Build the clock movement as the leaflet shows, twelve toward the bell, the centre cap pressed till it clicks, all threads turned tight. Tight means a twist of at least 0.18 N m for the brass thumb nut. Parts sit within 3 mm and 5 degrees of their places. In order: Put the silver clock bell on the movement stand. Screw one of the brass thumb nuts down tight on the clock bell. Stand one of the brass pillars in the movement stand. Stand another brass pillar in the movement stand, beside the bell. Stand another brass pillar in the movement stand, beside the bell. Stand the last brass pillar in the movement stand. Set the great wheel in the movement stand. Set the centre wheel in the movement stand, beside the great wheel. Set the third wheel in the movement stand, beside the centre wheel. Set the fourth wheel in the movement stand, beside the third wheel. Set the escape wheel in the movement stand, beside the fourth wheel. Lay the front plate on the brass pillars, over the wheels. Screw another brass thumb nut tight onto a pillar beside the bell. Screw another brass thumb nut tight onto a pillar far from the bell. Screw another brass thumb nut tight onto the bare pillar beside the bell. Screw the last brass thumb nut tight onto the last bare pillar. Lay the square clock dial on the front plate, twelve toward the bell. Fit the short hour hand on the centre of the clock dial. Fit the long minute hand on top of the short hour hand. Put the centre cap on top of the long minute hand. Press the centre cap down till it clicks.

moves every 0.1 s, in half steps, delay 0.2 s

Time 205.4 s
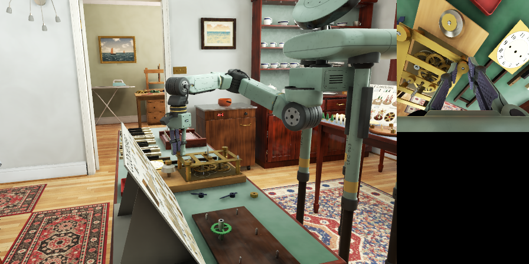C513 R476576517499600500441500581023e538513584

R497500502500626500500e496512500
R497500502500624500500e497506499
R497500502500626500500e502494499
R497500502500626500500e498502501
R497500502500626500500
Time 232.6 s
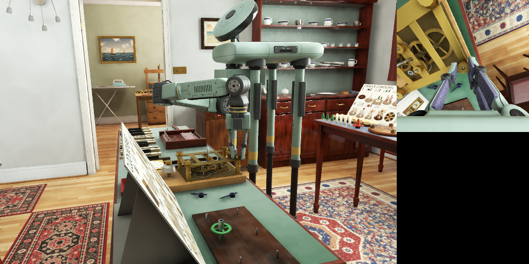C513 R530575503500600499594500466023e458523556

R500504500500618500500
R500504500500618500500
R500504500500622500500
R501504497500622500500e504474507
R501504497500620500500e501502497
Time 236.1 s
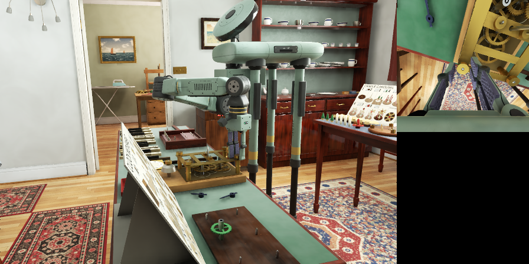C513 R530575502500600501426500567033e459521557

R500500500500374500500
R500498500500376500500
R500500500500374500500e500528493
R500500500500374500500e502508496
R500502500500378500500e499492503
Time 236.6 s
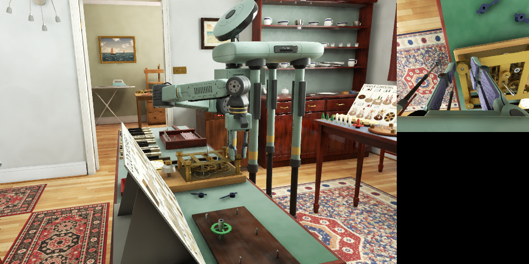C513 R530576503500600500408500462033e458529555

R500500500498374501500
R500500500500376500500
R500500500500376500500e498494504
R500500500500376500500
R500500500500376500500
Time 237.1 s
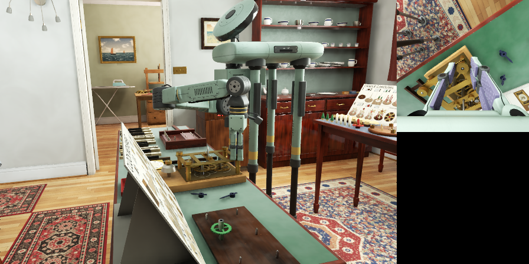C513 R530576502500600500494500400033e458529555

R502500499500376500500e499510498
R500500500500376500500e501490502
R498500501500376500500
R500500500500378500500
R500500500500382500477e501508497
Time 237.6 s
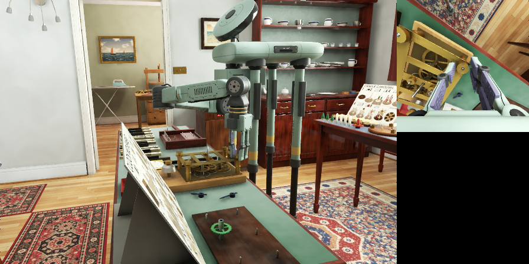C513 R530576503500600500587500450033e458529555

R500500500500422500500e499490503
hold
hold
hold
hold
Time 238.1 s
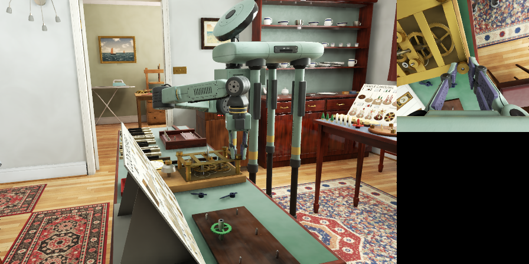C513 R531576503501600500600499504023e458529555

R499500498500508500500
R499500498500550500500
R499500498500596500500
R499500498500620500500
R499500498501628502500
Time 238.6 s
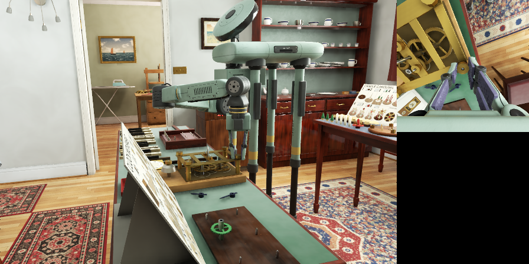C513 R531576503501600500596499472023e458527556

R499500498501626502500
R499500498500626500500
R499500498500628500500
R499500498500630500500
R499500498500630500500
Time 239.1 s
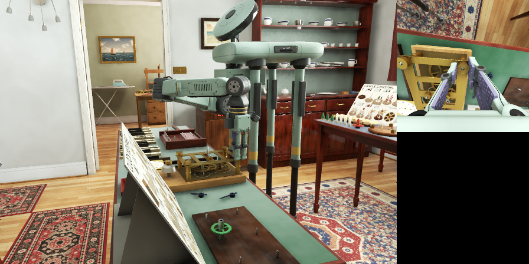C513 R531576503500600500518500402023e459519558

R499500498500630500500e506476506
R499500498501628502500e502498499
R499500498501626502500e502498499
R499500498500626500500e500510496
R499500498500628500500
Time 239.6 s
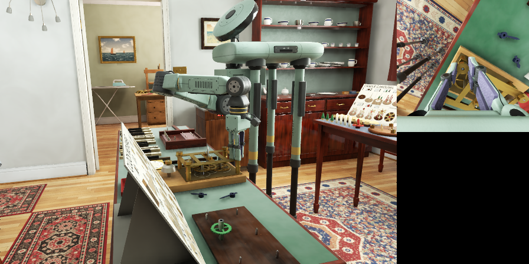C513 R531576503500600500418500442023e460514559

R499500498500628500500e501494502
R499500498500624500500e500500500
R499498498500624500500e500500500
R499498498500628500500e497506499
R499498498500628500500e500498500
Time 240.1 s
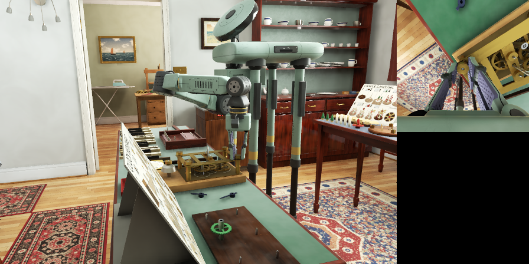C513 R531576503500600500412500548023e460514559

R499498498500626500500e500500500
R499498498500626500500e498500501
R499498498500618500500
R499498498500574500500
hold
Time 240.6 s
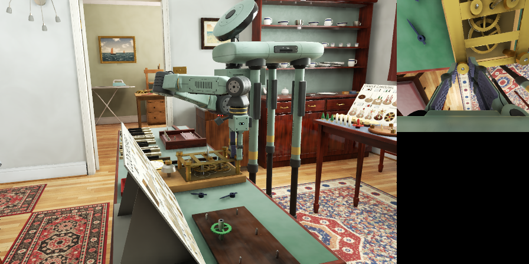C513 R531576503500600500504500600023e460513559

R499498498500506500500
hold
hold
R499498498500498500510
hold
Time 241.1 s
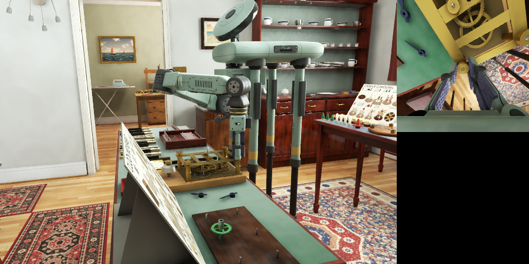C513 R531576503500600500518500598023e460512559

hold
hold
R500500500500492500500
R500500500500450500500
R500500500500404500500
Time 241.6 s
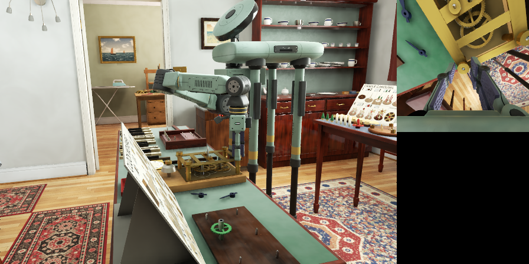C513 R530576502500600500516500599033e460512559

R501502502500380500500e492538491
R500500500500376500500
R500500500500374500500
R500500500500374500500e497536490
R501502502500374500500
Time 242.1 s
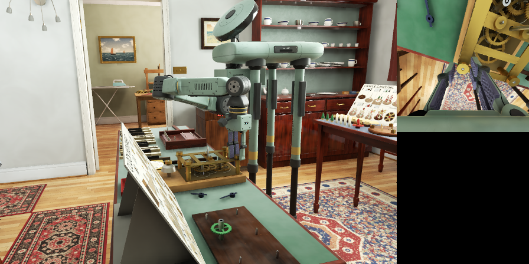C513 R530575502500600500426500568033e459520557

R500500500500376500500
R500500500500376500500
R500500500500376500500
R500500500500376500500
R500500500500376500500e498500501
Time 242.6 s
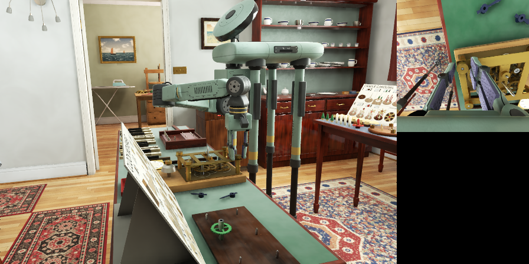C513 R530576503500600500407500462033e458528555

R500500500500374500500
R500500500500376500500
R500500500500374500500e498504501
R500500500500376500500e497484507
R500500500500374500500
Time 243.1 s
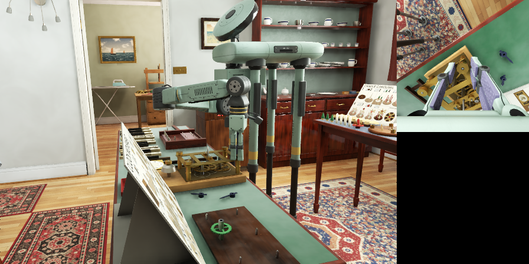C513 R531576502500600500493500400033e458529555

R500500500500374500500
R500502500500374500500e498502501
R500500500500376500500e499490503
R500498500500374500500
R500500500500384500477
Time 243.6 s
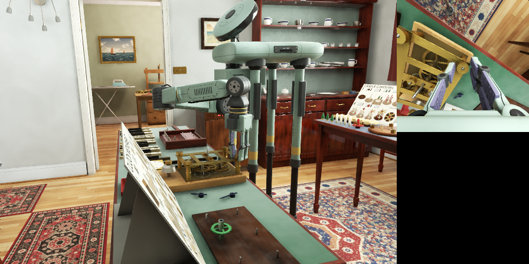C513 R530576503500600500587500451033e458528555

R500502500500426500500
R500500500500472500500
hold
R500500500500500500500
hold
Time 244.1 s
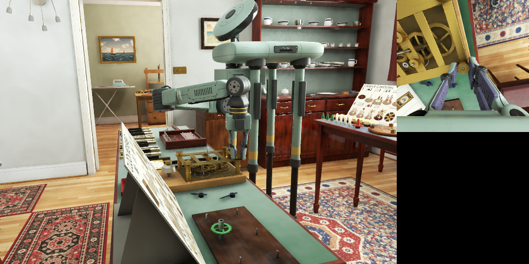C513 R530576503500600500600500504023e458531554

R500500500500508500500
R500500500500550500500
R500500500500596500500
R500500500500620500500
R500498500500622500500
